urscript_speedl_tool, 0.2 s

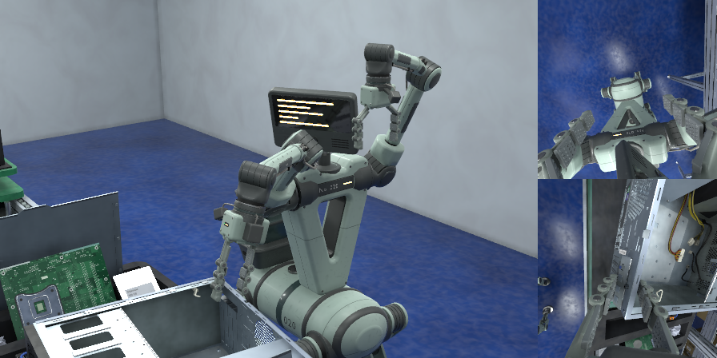R -93 678 1327, -26 94 -24, -82 -34 -45, 38. L 278 526 1871, 0 100 0, -81 0 -59, 116. Camera 821, -1 31 95, 100 2 0

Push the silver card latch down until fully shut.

speedl(in_tool([0.002, 0.002, 0.005, 0.00, 0.00, 0.00]), a=5) # right
rq_move(255) # right
speedl(in_tool([0.000, 0.000, 0.000, 0.00, 0.00, 0.00]), a=5) # left
rq_move(0) # left
